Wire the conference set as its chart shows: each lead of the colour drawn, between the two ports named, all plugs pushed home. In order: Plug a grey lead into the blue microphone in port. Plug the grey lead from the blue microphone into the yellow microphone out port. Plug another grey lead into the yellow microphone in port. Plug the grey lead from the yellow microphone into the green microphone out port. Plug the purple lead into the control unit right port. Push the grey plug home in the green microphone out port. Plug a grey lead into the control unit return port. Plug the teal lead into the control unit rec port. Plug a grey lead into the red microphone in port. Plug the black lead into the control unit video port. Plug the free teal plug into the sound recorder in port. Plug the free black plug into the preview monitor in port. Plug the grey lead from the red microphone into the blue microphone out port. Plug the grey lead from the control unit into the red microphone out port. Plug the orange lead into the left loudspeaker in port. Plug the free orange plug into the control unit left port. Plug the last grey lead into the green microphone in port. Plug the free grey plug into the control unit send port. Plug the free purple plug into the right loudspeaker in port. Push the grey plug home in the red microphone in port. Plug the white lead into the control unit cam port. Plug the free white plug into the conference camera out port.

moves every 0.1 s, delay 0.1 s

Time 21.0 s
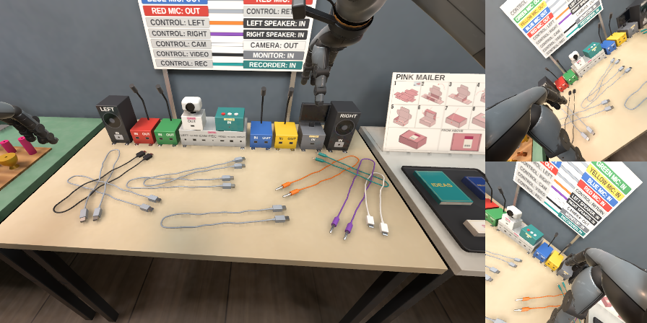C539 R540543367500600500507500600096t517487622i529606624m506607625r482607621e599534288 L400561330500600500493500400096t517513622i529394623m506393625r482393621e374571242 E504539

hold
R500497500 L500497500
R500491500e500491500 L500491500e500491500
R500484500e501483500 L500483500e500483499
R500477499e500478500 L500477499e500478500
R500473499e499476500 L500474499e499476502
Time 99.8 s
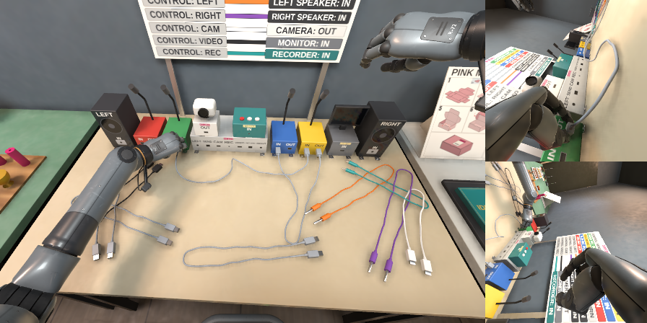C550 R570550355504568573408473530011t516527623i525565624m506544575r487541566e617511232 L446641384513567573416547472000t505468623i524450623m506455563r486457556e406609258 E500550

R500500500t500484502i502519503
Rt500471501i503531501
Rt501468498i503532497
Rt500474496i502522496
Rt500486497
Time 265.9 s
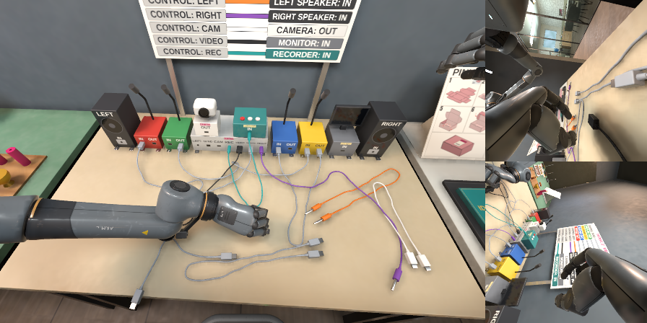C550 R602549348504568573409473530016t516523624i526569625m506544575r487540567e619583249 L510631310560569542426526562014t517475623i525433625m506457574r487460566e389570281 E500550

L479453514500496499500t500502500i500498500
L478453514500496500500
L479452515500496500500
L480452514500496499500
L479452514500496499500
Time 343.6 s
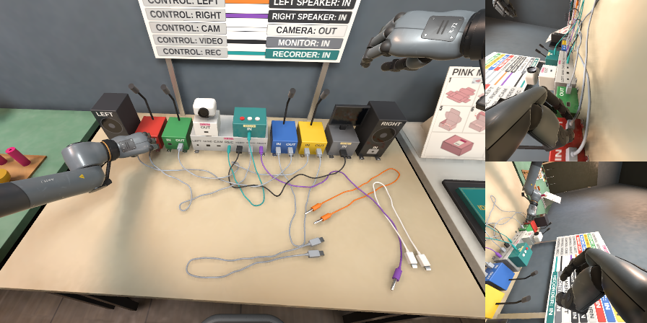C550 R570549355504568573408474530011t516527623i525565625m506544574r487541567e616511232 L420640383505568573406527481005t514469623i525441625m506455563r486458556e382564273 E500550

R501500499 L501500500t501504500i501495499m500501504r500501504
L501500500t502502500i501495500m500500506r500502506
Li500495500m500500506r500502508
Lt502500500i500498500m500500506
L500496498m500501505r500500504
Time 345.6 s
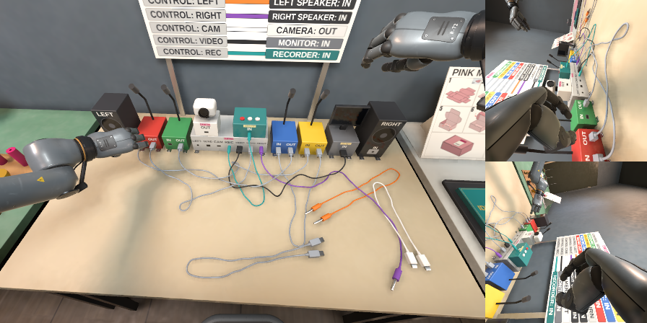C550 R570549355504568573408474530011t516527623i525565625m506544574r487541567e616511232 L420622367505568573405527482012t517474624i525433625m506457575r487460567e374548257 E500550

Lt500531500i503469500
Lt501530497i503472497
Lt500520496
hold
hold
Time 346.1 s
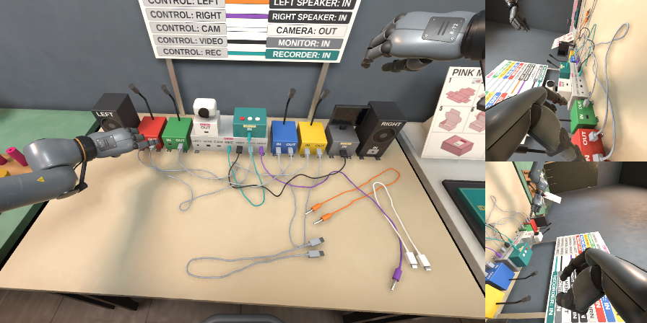C550 R570550355504568573408474530011t516527623i525565625m506544574r487541567e616511232 L420622367505568573405527482068t517511623i529396624m506457575r487460567e374548257 E500550

hold
L511499498495504501500t500495502i499506501
L523497496489509502500t500489502i499511501
L529496495487511502500t500488501i499510500
L530497494487511502500t500489501i499507499
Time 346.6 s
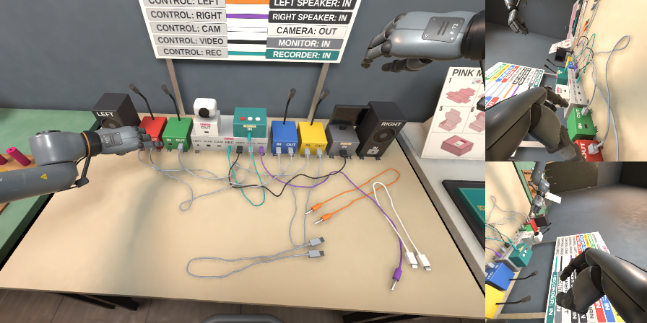C550 R570549355504568573408474530011t516527623i525565625m506544574r487541567e616511232 L426621366510576565404523487059t517507623i528406626m506457575r487460567e375545261 E500550

L531497494487511503500t500493500i499507493
L532497493487512504500i499511487
L535498492487513504500t500498496i499511485
L536498492488513504500t500494492i499510490
L539498491489514505500t500488485i499510496
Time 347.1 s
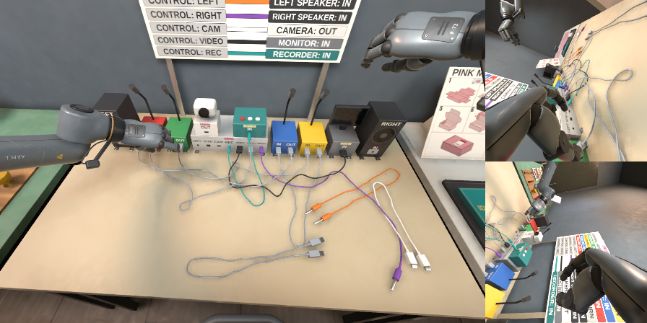C550 R570549355504568573408474530011t516527623i525565625m506544574r487541567e616511232 L444621360516589542401515505040t517496623i527422611m506457575r487460567e382538274 E500550

L541498490491515505500t500490486i499510499
L545498489494515504500t500491491i499506499
L547498487496516503500t500491497i499505500
L549499485498516502500t500489499i500503500
L549500485500515500500t501497499i500504498m500500499r500500499
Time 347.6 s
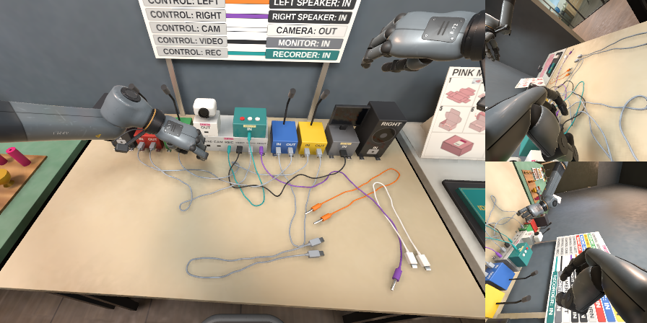C550 R570550355504568573408474530011t516527623i525565625m506544574r487541567e616511232 L467621353518595525406509532018t517479608i526433609m506457575r487460567e393534289 E500550

L549500485502514499500t500502500i500501500m500499500r500500501
L549501485504513497500t500499500r500500501e519504517
L548502485504512496500i500499501r500500501e518505515
L548502484504511496500t500496500e519508515
L547503485504509495500t501496499i500504498m500501499r500500499e519511514
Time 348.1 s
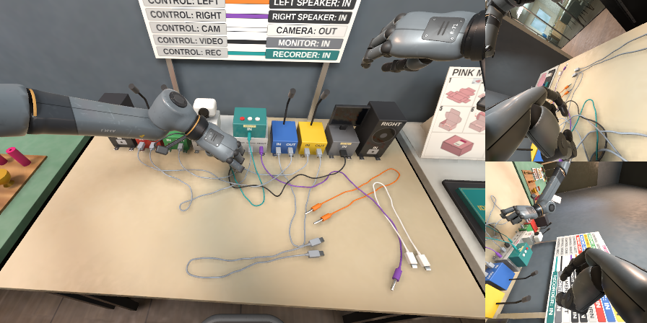C550 R570549355504568573408474530011t516527623i525565625m506544574r487541567e616511232 L494621345528593525417510555013t517475608i526435609m506456575r487460567e404536299 E500550

L547504484503508495500t500498500i500499500m500501500
L547505485503507496500i500499500
L547505485503505497500i500498501
L548506484502505497500
R500500500 L548506485502505496500
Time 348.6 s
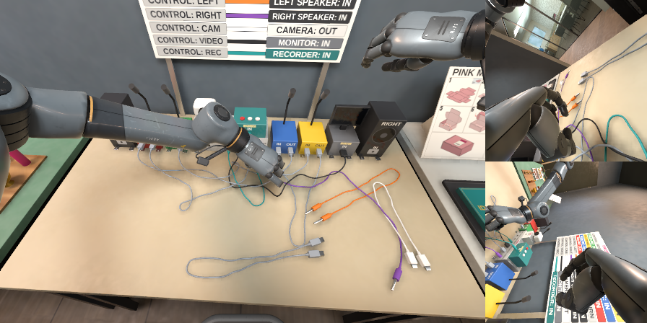C550 R570549355504568573408474530011t516527623i525565625m506544574r487541567e616511231 L521624337537589525426513566010t517472608i526435609m506457575r487460566e417542307 E500550

L548507486502504496500
L546510486502504497500
L541515486502504497500
L536520488502503497500
L528523491502503497500
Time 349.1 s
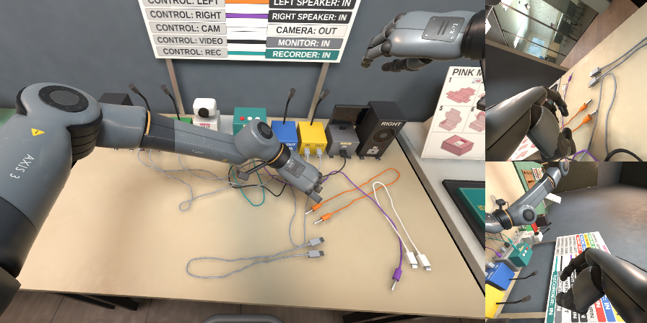C550 R570549355504568573408474530011t516527623i525565625m506544574r487541567e616511232 L546630329545586524432515572011t517473608i526435609m506457575r487460566e434551312 E500550

L520523494
L513519496501502498500
L509514497
L505507498
L502503499
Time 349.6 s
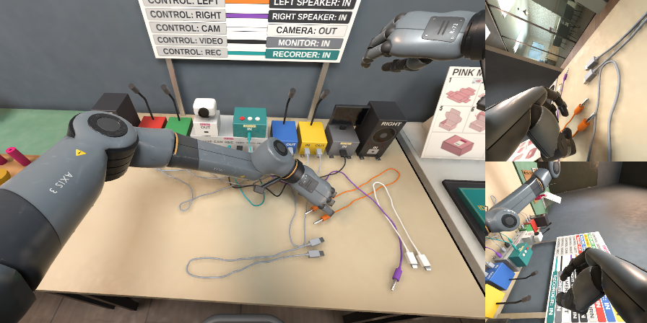C550 R570549355504568573408474530011t516527623i525565625m506544574r487541567e616511232 L555640326548584524436516575011t517473608i526435609m506457575r487460566e444563311 E500550

hold
hold
L500500500
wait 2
L500507500500496500500
L501514501500491500500
L501517500500490499500
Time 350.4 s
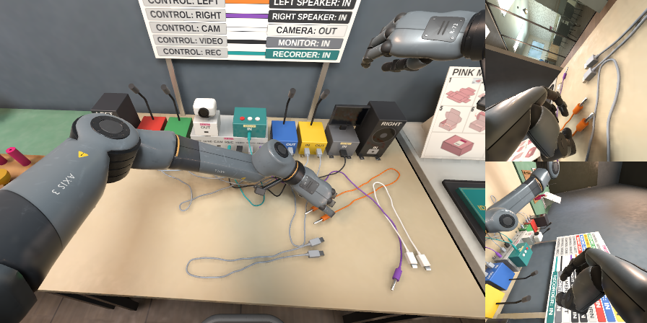C550 R570549355504568573408474530011t516527623i525565625m506544574r487541567e616511232 L555641326548584525434516573011t517473608i526435609m506457575r487460566e444564310 E500550

L501515500500492499500
L500513500
L500510500501498500500
L499510500
L499512500t500497500i500502501
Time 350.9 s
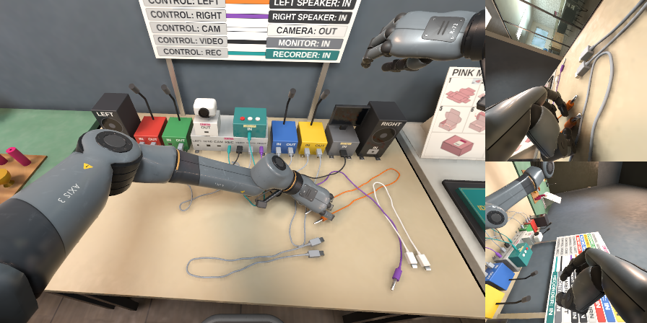C550 R570549355504568573408474530011t516527623i525565625m506544574r487541567e617511232 L556648327546583531426517565010t517473608i526435608m506457575r487460566e444571309 E500550

Lt500495500i500504501
hold
L499512500i500504501
hold
Lt500499500i500504501
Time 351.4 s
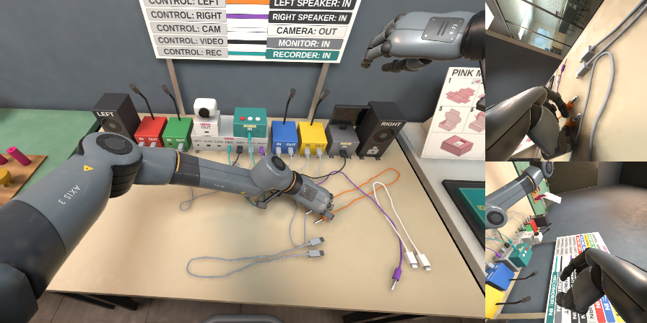C550 R570549355504568573408474530011t516527623i525565625m506544574r487541567e617511232 L557648327547583530426518564004t517468608i525438608m506457575r487460566e444572309 E500550

Lt500498500i500504501
Lt500497500i500504501
Lt500497500i500503501
R501500501 L499510499502501502500t500499499i500500501
Lt502495498i500504498m500500498r500500498
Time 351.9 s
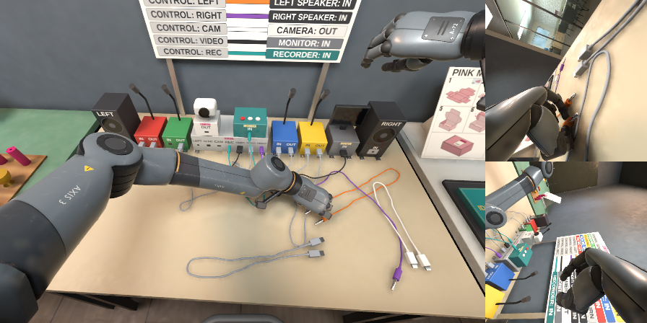C550 R570549355504568573408474530011t516527623i525565625m506544574r487541567e617511232 L556649327546584530426517564001t516467608i525443609m506457575r487460566e444572308 E500550

Lt502493497i500506497m500500497r500500497
Lm500500497r500500497
L500502500m500500497r500500497
L500499500m500500497r500500497
L500496500
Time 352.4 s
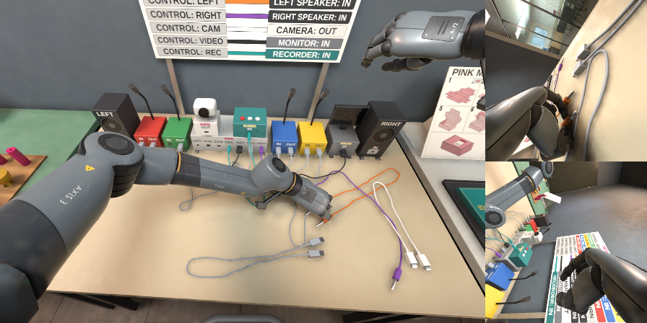C550 R570549355504568573408474530011t516527623i525565625m506544574r487541567e616511232 L556649327545584531426516565001t516467607i525443608m506457571r487460563e444571308 E500550

L499494500t502495498i500505497m500500497r500500497
L499495500t502497499i500503498m500500497
Lt501498499m500500497r500499498
Lm500499499
Lr500499500
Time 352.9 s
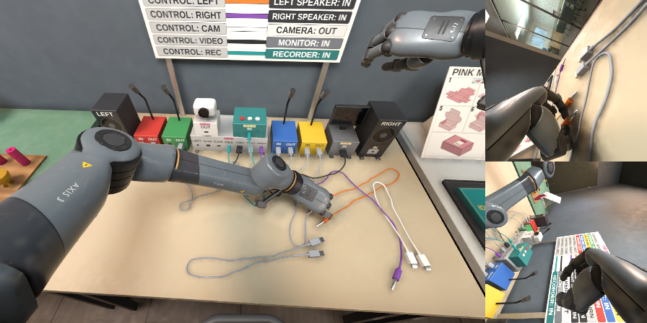C550 R570549355504568573408474530011t516527623i525565625m506544574r487541567e616511232 L556647327545584531426516565001t517467607i525442609m506456567r487459559e443570309 E500550

Lt501497499i500503499
L500498499t501496499m500500501r500500501
L500490499500500501500t501493498i499506497
L500479500t501490496i499509495m500500499r500499499
L500467500500501502500m500500498
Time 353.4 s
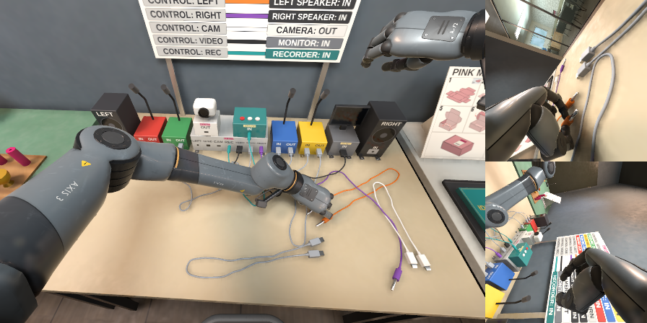C550 R570549355504568573408474530011t516527623i525565625m506544574r487541567e616511232 L556646326545584531426515565001t517466607i525442609m506456567r487459559e443568309 E500550

L499458499501501503500t502491496m500500497r500499498
L492454496501501504500t503490496i499511494
L482456492501502505500t503491496i499510494m500499498r500500499
L469462488501502506500t503490496i499511493
L459473486501503506500t504488495i499513492
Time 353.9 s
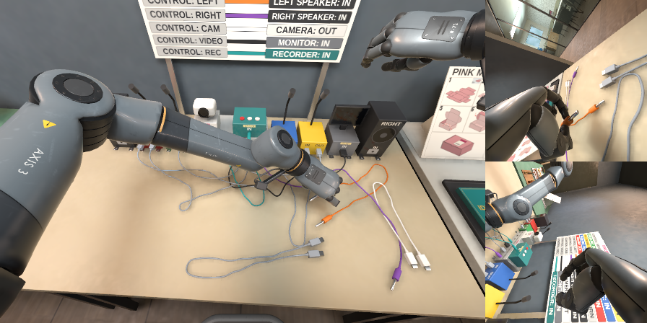C550 R570549355504568573408473530011t516527623i525565625m506544574r487541567e616511232 L552624325540586532426509567000t516466607i525442610m506455564r486458557e440544312 E500550

L453483485501503506500t504486494i499514491
L451488484501502507500t504484492i499516489
L450490483501502507500t505483491i499518487
L450491483501503507500t505481490i498520486r500499499
L449492483501503507500
